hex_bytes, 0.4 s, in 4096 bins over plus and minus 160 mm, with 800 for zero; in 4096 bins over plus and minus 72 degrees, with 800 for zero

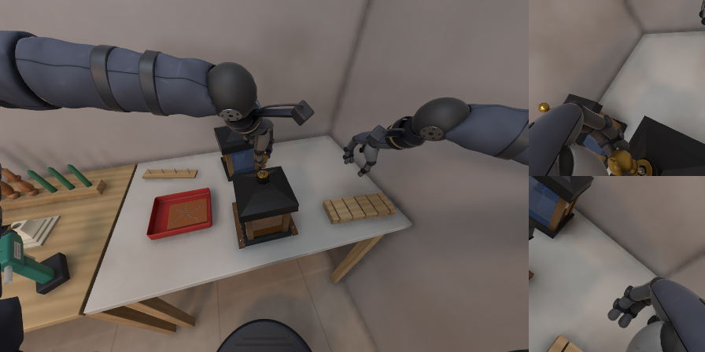R 264 346 391, 0 100 0, -26 -1 97, 40, tips 15 19 124, 24 74 125, 6 74 125, -10 41 66, -21 39 60. L -4 288 357, 0 100 0, -26 0 -97, 22, tips 15 -27 124, 24 -64 126, 6 -65 126, -10 -42 60, -21 -40 54. Base. Head 0 45. Camera 590, 0 70 71, 100 0 0

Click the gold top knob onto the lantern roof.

8008008008008008009508008008008008008008008008008008008008008008007FB8078C0800800800EF780182780A8027F98038007EC8037F97F37DD7F77F07DF800800800800800
